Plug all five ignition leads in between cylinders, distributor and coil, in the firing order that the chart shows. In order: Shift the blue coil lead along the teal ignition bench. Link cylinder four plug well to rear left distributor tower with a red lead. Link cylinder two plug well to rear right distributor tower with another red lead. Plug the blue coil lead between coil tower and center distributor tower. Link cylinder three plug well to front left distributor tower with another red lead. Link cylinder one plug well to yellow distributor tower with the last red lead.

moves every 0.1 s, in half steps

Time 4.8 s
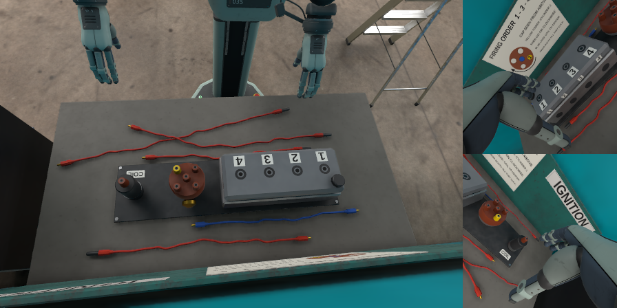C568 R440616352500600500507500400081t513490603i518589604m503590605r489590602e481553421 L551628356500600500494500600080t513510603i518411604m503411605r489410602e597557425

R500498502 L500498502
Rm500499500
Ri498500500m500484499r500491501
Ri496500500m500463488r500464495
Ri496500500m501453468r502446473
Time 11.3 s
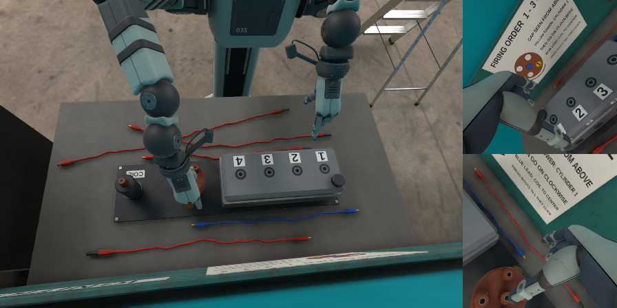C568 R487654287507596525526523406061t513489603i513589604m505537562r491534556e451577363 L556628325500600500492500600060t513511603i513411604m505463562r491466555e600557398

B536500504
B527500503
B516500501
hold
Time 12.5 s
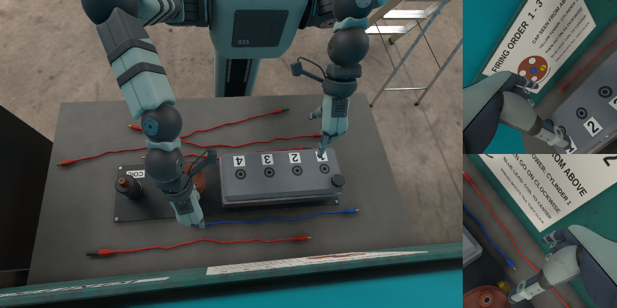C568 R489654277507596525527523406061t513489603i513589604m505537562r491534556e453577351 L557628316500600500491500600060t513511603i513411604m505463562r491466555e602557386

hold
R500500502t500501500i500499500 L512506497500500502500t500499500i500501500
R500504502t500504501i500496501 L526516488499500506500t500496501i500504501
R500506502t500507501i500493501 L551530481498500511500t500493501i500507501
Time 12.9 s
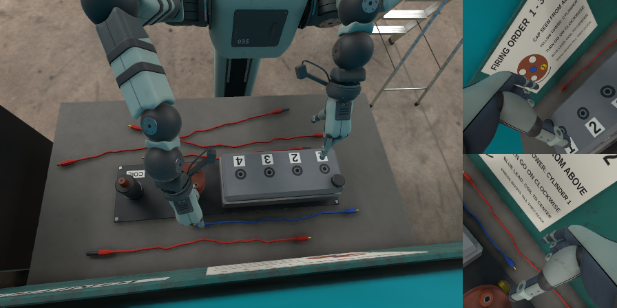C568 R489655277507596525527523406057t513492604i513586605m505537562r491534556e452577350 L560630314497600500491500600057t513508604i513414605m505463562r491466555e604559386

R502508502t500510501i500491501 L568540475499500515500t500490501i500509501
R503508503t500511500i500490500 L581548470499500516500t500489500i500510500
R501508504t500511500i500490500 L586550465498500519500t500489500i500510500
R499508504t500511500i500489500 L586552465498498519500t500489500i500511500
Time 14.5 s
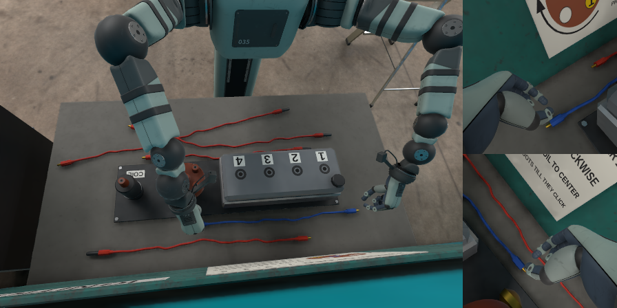C568 R489682274507596526526523406000t514531602i514547603m506537561r491534554e454591342 L614683287458591496490500600004t513473603i514448604m506464562r491466554e639605378

R499588486t499496501i499505501r500500501 L499586486
R500566492 L500564492r500500501
R499542496i499505501m500500501 L499540496t500501500
R498518500 L498516498
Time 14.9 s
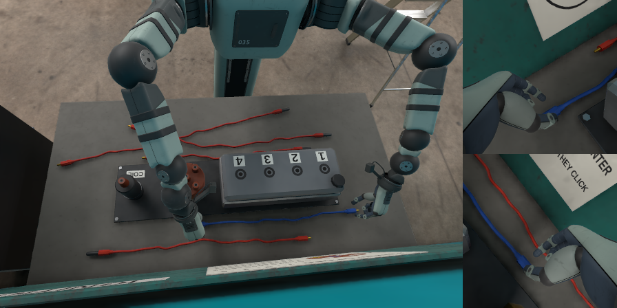C568 R489695272507596526526523406010t512524604i513555605m505537562r491534556e457601338 L614696284458591496490500600014t513479605i513442606m506463563r491466555e636613372

R498504502 L498504500
L498498502500500500500
hold
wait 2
L497496503
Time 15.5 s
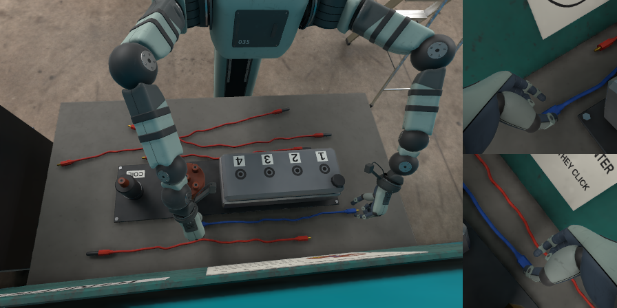C568 R489695272507596525526523406010t512523604i513555605m505537563r491534556e457602337 L614696284458591496490500600014t513479605i513442606m506463563r491466555e636613371

R496498501 L497494503
hold
hold
hold
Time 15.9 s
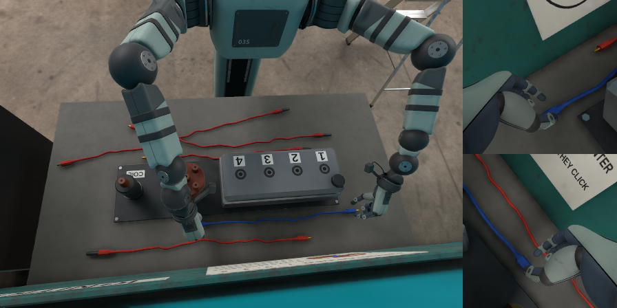C568 R489695272507596525526523406010t512523604i513555605m505537563r491534556e457602337 L614695284458591496490500600014t513479605i513442606m506463563r491466555e636613371

R498508502 L498506500
R500516502500498500500 L498514498
R500526502 L497522497
R500530500498498498500 L499526496
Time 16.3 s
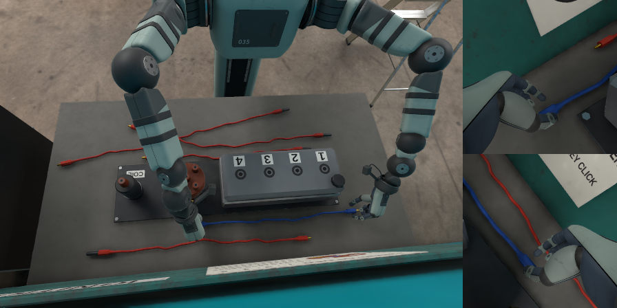C568 R489699271507596526527523406010t512523604i513555605m505537563r491534556e457604337 L614699284458591496490500600014t513479605i513442606m506463563r491466555e635615370

R500528502 L500526498
R498522502 L498522500
R498516502500500500500 L497516503
R498512502 L498510502
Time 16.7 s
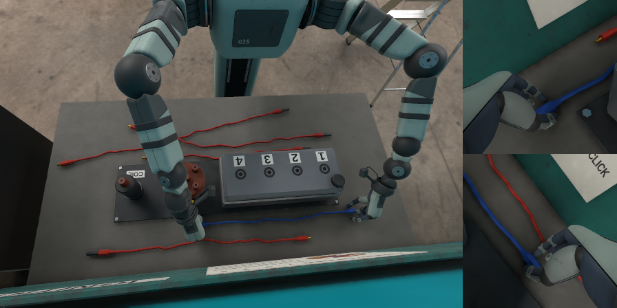C568 R489703271508597525528522406010t512523604i513554605m505537563r491534556e458608336 L614703283458591495490500600014t513479605i513442606m506463563r491466555e634618368

hold
hold
R500508500498500500500 Li499500500
R499508496494500499500i500502501 Lt499500500
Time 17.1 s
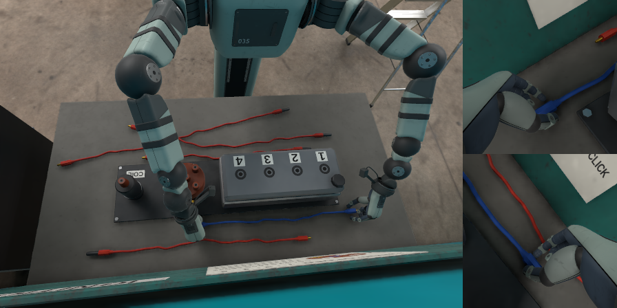C568 R490703271508597523528520406010t512523604i513552604m505537563r491534556e458608336 L614703283458591495490500600014t513480605i513442606m506463563r491466555e633619368

R498506492487498497500
R499506488482498494500i499505502
R499506488485498495500t500502500i499507502
R498506490489500496500 Li499499499
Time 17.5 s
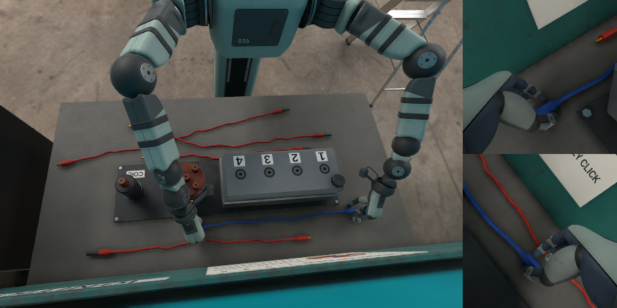C568 R490703268511599512529509405010t513522605i513552605m505537563r491534556e455609336 L614703283458591495490501600014t513480605i513442606m506463563r491466555e633619368

Ri498507501 Lt498500499
R498506500498500500500t500503500i498508501
R498504500 Lt498500500
Ri499509501 Lt500495500i501504500m500500499
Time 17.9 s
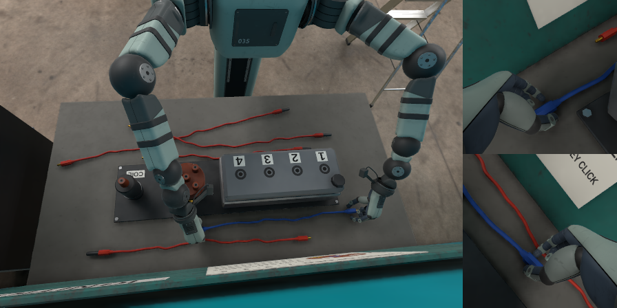C568 R490703267511599510529507405009t513524605i513554605m505537563r491534556e454609336 L614703283458591495490500600015t513480604i512442604m506463563r491466555e633619368

Lt500485497i502513497m500500497r500500498
Ri499507501 Lt502475492i504522492
Rt500503500i499502501 Lt499502500i500497501m499500501r501500500
Rt500506500i500497501 L498504502t499500500i500499501r500500501
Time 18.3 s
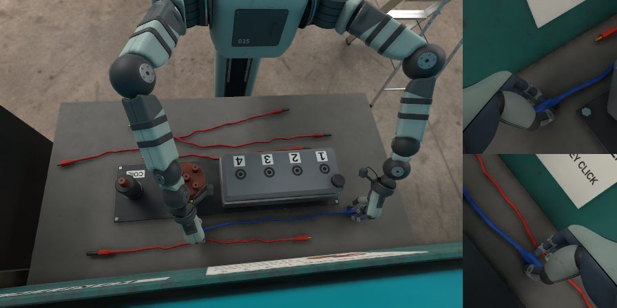C568 R490703267511599510529507405009t513525605i513555605m505537563r491534556e454609336 L614703283458591496490500600005t515473603i514448604m505464561r492466554e633619368

Ri500496500 Lt499487496i501512496m500500499r500500499
Rt500506500i501494500 Lt502475489i504524488r500500497
Rt501506498i501493498 Lt502472487i505526486m500500497
R497506505502500500500t502519492i503481492m500500498r500500498 Lt502472486i505526486m500500497r500500498
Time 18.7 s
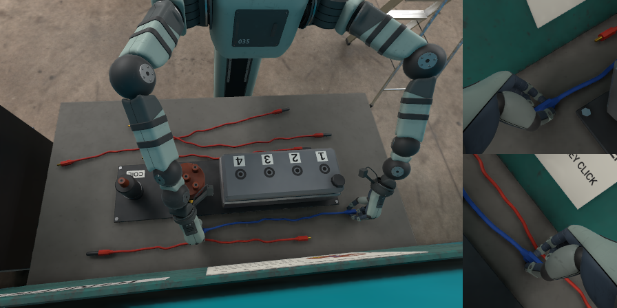C568 R490703267511599510529506405004t512528605i513552606m505537563r491534556e454609336 L613703283458591496490500600002t515472603i513450603m505463559r492466552e633619368

Rt504530484i506471484m500500497 Lt502472487r500500498
Rt505533482i507468482r500500497 Lm500500497r500500498
Rm500500497 Lr500500498
Rr500500498
Rm500500497r500500498 Li505527486m500500498r500499498
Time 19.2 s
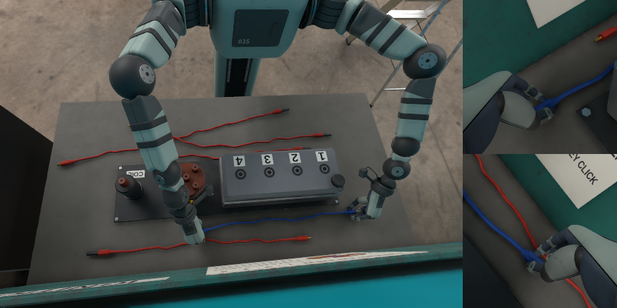C568 R490703267511599510529506405002t513530604i513551605m505537558r491534552e454609336 L613703283458591496490500600002t515471603i514450604m505463556r492466549e633619368

Rr500500498
R499504504
Rm500500498r500501498 Lm500499498r500499499
hold
R499502504 L501502504
R499492504m500500498r500501498 L499492504
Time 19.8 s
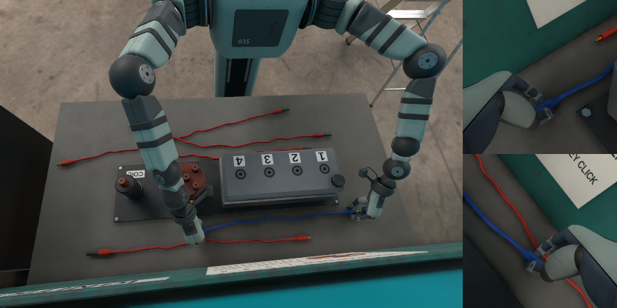C568 R490703267511599510529507405002t513530604i513551605m505537555r491535549e454609336 L613703283458591496490500600002t514472603i513450604m505462553r492464547e633619368

R501478506 L497478503
R503450505t504529485i506471484m500500498 L495448503t502475488i505524487r500499499
R504424507t502522490i504478490m500501498r500501499e488456513 L493424508t501483493i503518492m500500499
R501404512t502514495i503485495r500501499 L495406513t500490497i502511496
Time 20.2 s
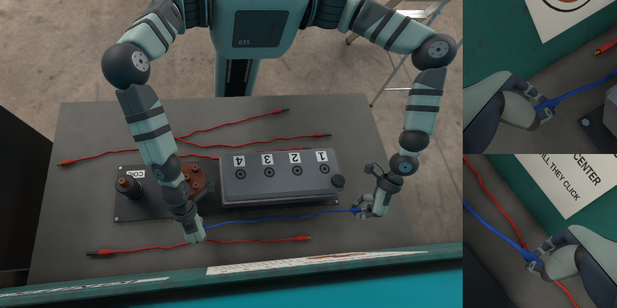C568 R491692268511599511529507405003t513530604i514551605m505538553r491536547e453603338 L613692284458591496490500600003t514472603i514450604m505462552r492463547e635612371

R499396516i502484494 L495396515
R500390518 L496390517500500502500e514448536
R498390519 L494390520t502486496i502513496
R492394520 L488394519
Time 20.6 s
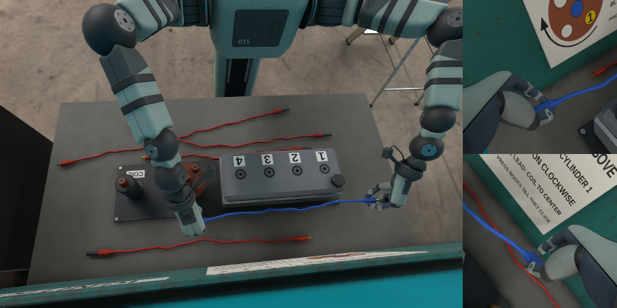C568 R491670271511599511529507405004t513529604i513552605m505538552r491536547e449588345 L612670287458590496490500599004t513473604i514450605m505462552r492463547e639601379

R478406519 L477404515
R450430513500502500500 L454428506
R424456508500506500500 L428454497
R400480503502508500500 L406478490
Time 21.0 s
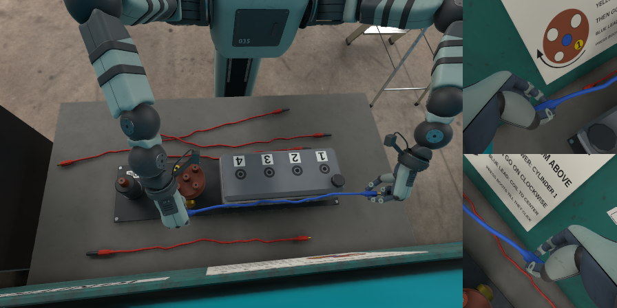C568 R479657274511599510527507404004t513529604i513552605m505538552r491536547e443579353 L601656288458590496490500600003t514472604i515450605m505462552r492463547e637592381

R390492501502508500500 L395490488
R385496500500506500500 L391496487
R384496503500508500500 L389494489e451488451
R386494504500508500500 L391494489e446492450
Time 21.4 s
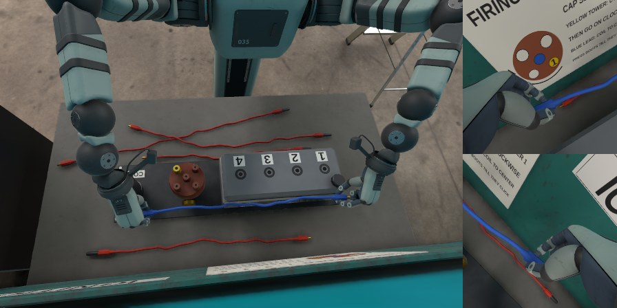C568 R456656273513599510521508403004t513529604i513552605m505538552r491536547e434581358 L578656285458590496490499600003t514472604i515450605m505462552r492463547e628588373

R386494504500508502500 L391494489e440492450
R386494502498508502500 L393494487e434490449
R386496502500508502500 L393494487e428492450
R386496502500508500500 L393496487e425494455
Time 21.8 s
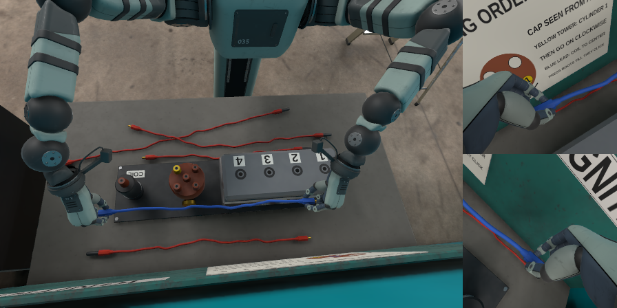C568 R432655273512599510516508402004t513529604i513552605m505538552r491536547e427584361 L556655282458590497490499600003t514472604i515450605m505462552r492463547e615586363

R388496504500508500500 L393496488e421498458
R393494505500508500500 L399494489t503487495i501514494m500500501e420500462
R403494505500506502500 L408494489498500500500e423504468
R427494504498506502500 L431496493e438506477
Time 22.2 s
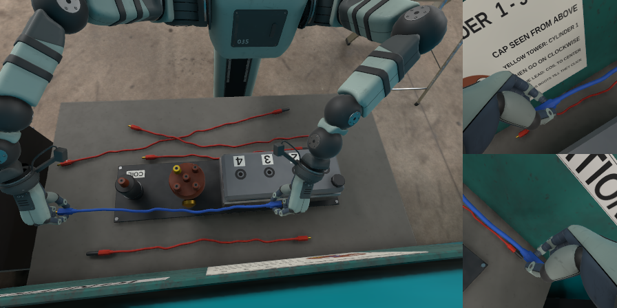C568 R410655273513599509511508401004t513529604i513552605m505538552r491536547e423590361 L535654279458590496490499600004t515473604i513450604m505462553r492463547e599585356

R453496502 L454496498e458506485
R478496503 L482496500
L497498503
hold
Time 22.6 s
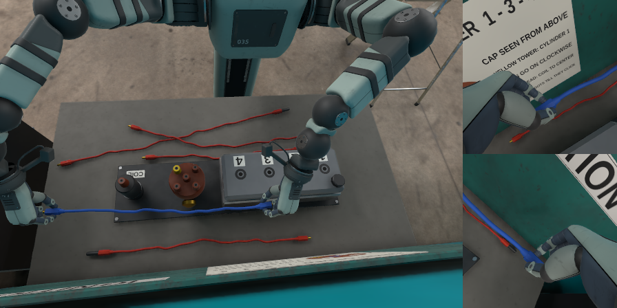C568 R406655273513599508510507401004t513529604i513552605m505538552r491536547e423592360 L530654279457590496490500600004t516473604i513450604m505462553r492463547e594586354

hold
hold
Lt500486496
L505498503
R505496505 L507500503
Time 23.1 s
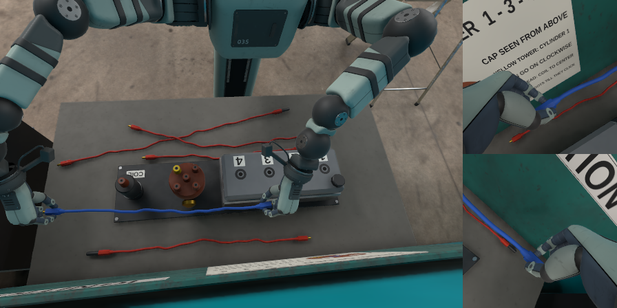C568 R405655273513599508510507401004t513529604i513552605m505538552r491536547e423592360 L530654279457590496490500600004t516473604i513451604m505462553r492463547e594586354

hold
hold
hold
hold
hold
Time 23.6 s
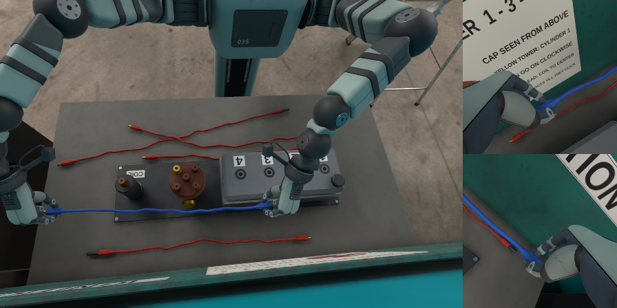C568 R406655273513599508510507401004t513529604i513552605m505538552r491536547e423592360 L531654278457590496490500600004t516473604i513451604m505462553r492463547e594586354

hold
hold
Rt500516494 Lt499486495 B495501500
B485503500
R503496505500500500500 B471505501
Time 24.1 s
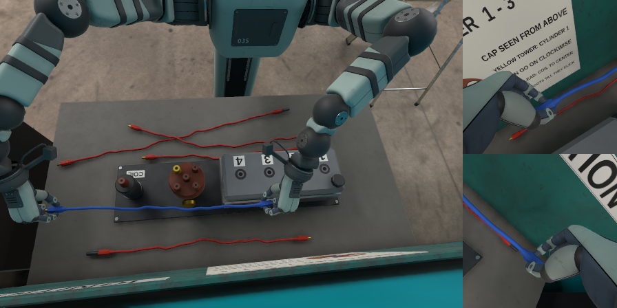C568 R406656276513599509510508401004t513529604i513552605m505538552r491536547e423592363 L531655281457590497490499600004t515473604i513450604m505462553r492463547e595586356

B457507501
B447508501
B440510501
B437510502
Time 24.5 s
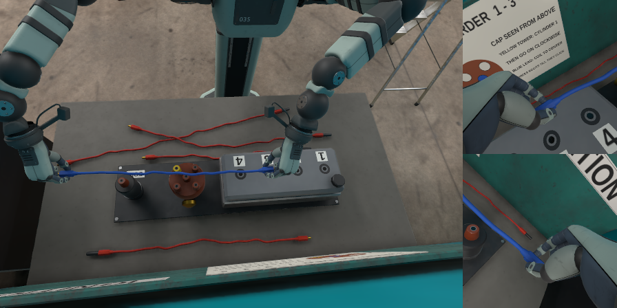C568 R408654300513599509510507401004t512529604i513552605m505538552r491536547e424592383 L533654306457590496490500600004t515473604i513450604m505462553r492463547e597585378

B438510501
L503502497 B442509501
B449508501
B460507501
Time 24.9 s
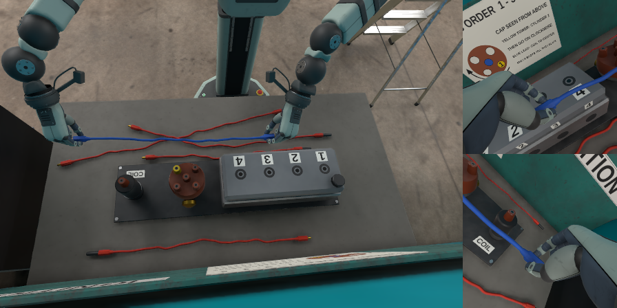C568 R410654323513599509510507401004t512529604i513552605m505538552r491536547e426593407 L535654329457590496490500599004t515473604i513450604m505462553r492463547e598586402

B473505501
B487502500
hold
R500502498
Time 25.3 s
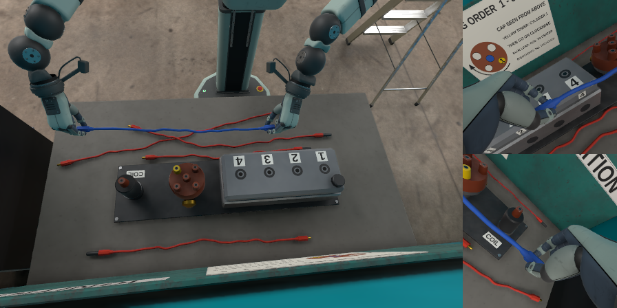C568 R411655327513599509510507401004t512529604i513552605m505538552r491536547e427593414 L536655333457590496490500599004t515473604i513450604m505462553r492463547e598586409

hold
hold
hold
hold
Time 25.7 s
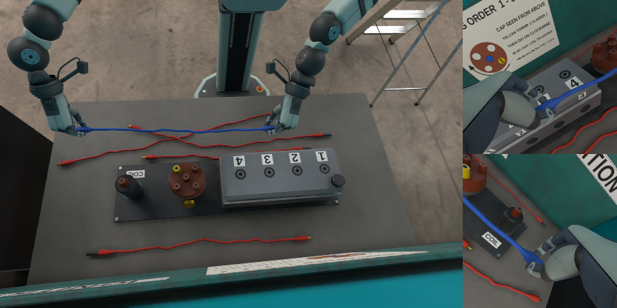C568 R411654328513599509510507401004t512529604i513552605m505538552r491536547e426592414 L536654334457590496490500599004t515473604i513450604m505462553r492463547e598586410

hold
hold
hold
hold
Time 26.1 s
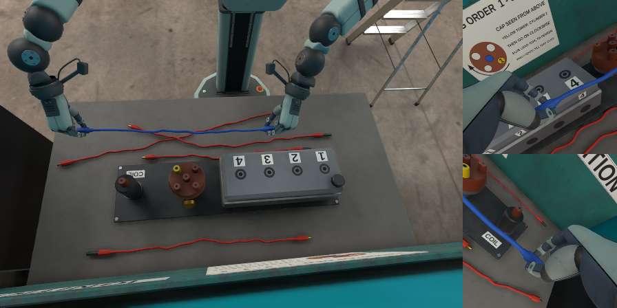C568 R411655327513599509510508401004t512529604i513552605m505538552r491536547e427592414 L535655333457590496490499599004t515473604i513450604m505462553r492463547e598586410

hold
hold
hold
hold
hold
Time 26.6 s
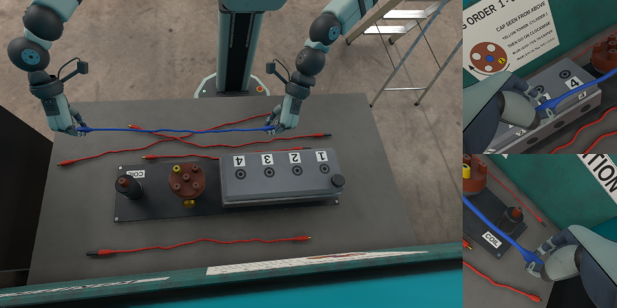C568 R411655327513599509510508401004t512529604i513552605m505538552r491536547e427592414 L536654334457590496490500599004t515473604i513450604m505462553r492463547e598586410

R503498495 L501500504
R502500491 L498502509
R502514498498502500500 L497514523500502500500
R499528513 L494528538
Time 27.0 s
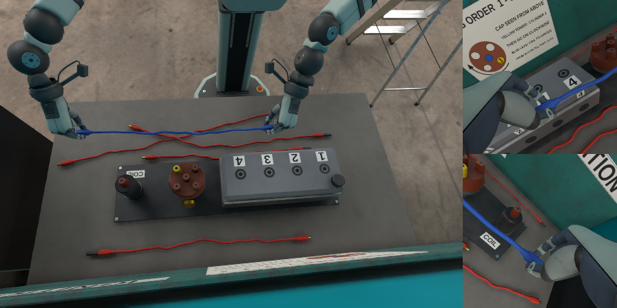C568 R410656326513599509510507401003t512529604i513552605m505538552r491536547e427594413 L535656335457590496490500600004t515473604i513450604m505462553r492463547e599586410

R496544540 L494544559
R494556565 L493558573498500498500
R493564579 L495566579
R495566581 L495568581
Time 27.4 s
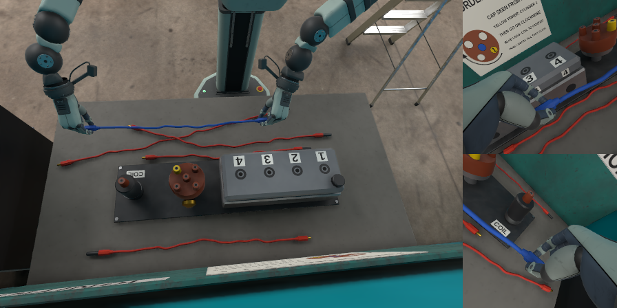C568 R409667337513599508509507401003t512529604i513552605m505538552r491536547e419594422 L533667349458591495490501600004t515473604i513450604m505462553r492463547e601588409

R495568581t502515495 L495568579
R495566581 L495568579
R493566581 L495568579t499486496e496538482
R493566581 L495568581500502500500e488542480
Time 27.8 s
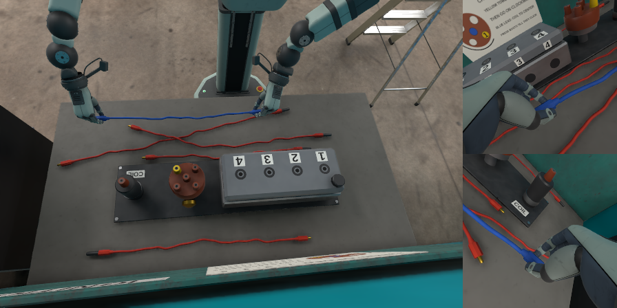C568 R408682353513599508510506401004t512529604i513551605m505538552r491536547e411597434 L532682365458591495490500600004t514473604i513450604m505462553r492463547e600593407

R497566579 L494566577e481544480
R497564572e489510523 L495564571
R496556558e498502502 L496558558
R497546542e502502491 L499550541
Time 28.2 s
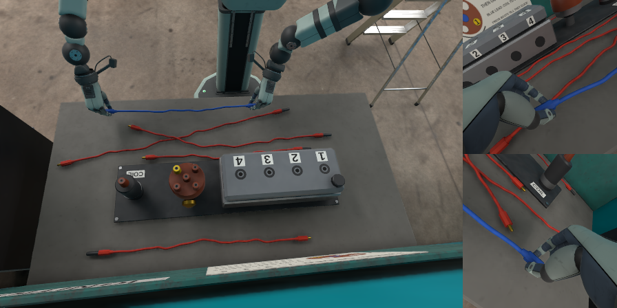C568 R406695367513599508510506401004t512529604i513551605m505538552r491536547e408600441 L530695379458591496491500600004t513473605i513450604m505462553r492463547e597602403

R501536522e501510487 L501538522
R500528510e499516488 L502528510
R501518504 L500518502
R501510504 L502512502
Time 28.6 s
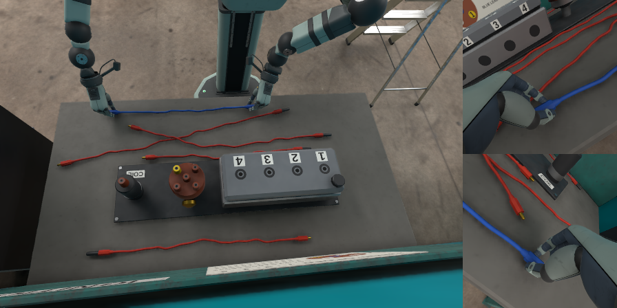C568 R406702370513599508510507401004t512529604i513551605m505538552r491536547e408603439 L530702382458591496491500600004t513473605i513450604m505462553r492463547e595608401

hold
L502500502
Lt502486495
hold
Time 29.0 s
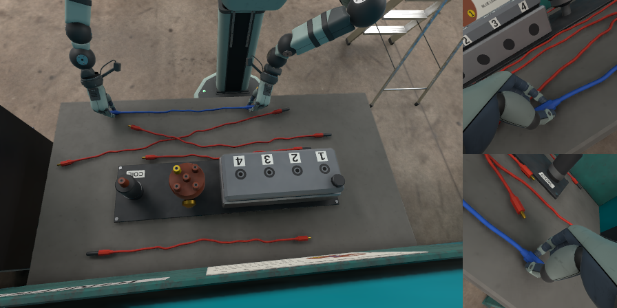C568 R406703370513599508510507401004t512529604i513551605m505538552r491536547e408603439 L530702382458591496491500600004t513473604i513451604m505462553r492463547e595608401

R500498502t502512496i502488496 Lt502489496i502510496
Rt501504499i501496499 Lt500496499i501503499
Rt500499500i500501500 Lt499500500i500499500
Lt499501500
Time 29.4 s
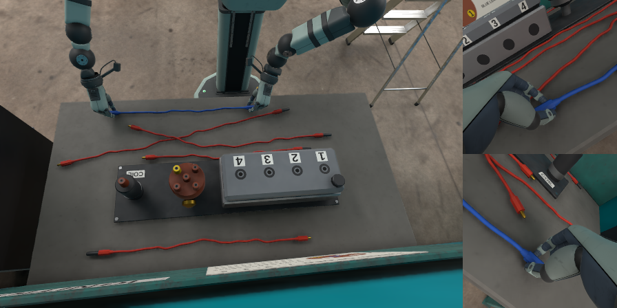C568 R406703370513599508510507401005t513528605i513553606m505538552r491536547e408603439 L530702381458591496491500600005t513474604i514449605m505462553r492463547e595608401

Rt500499500i500501500
Lt500501500i500499500
Rt500497500i500503500 Lt500503500i500497500
Rt500493500i500505500m500499502r500499502 Lt500505500i500495500
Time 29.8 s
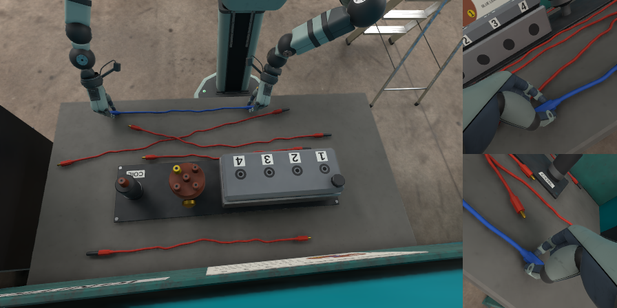C568 R406703370513599508510507401008t512526605i513554606m505538552r491536547e408603439 L530702381458591496491500600008t513476605i513447605m505462553r492463547e595608401

Rt500494500m500500504r500498505 Lm500501502r500501502
Ri500502500m500500505r500498506 Lm500501505r500501504
Rm500500505r500498505 Lt500501500m500501506r500501504
Rm500500505r500499504 Li499499501m500501506r500501505
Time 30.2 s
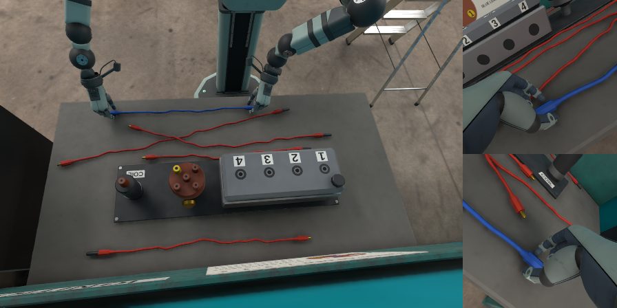C568 R406703370513599508510507401015t512521605i513558606m505538557r491534552e408603439 L530702381458591496491500600013t513480605i513443605m505464557r492464550e595608401

Rm500500502 Li499499501m500500505r500501504
Rm500500502r500500502 Lm500500502r500501504
R502496502 Lm500499502
R502490502 L500492502
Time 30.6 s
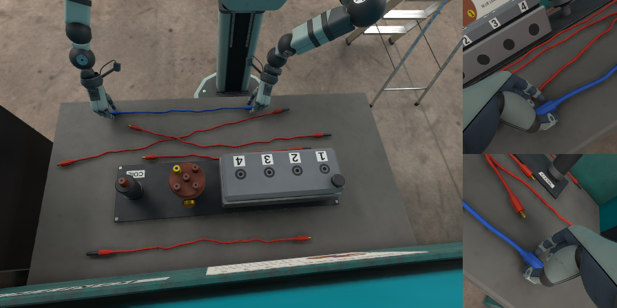C568 R406703370513599508510507401015t512520605i513558606m505537560r491533555e408603439 L530702381458591496491500600014t513480605i512442606m506464561r492466555e595608401

R503482503m500500501 L502484502
R504468501m500500501e511470494 L504470501
R510456498500500502500e517458486 L512458497501500496500
R522452489500500508500m500500501e523452483 L528454490502500489500
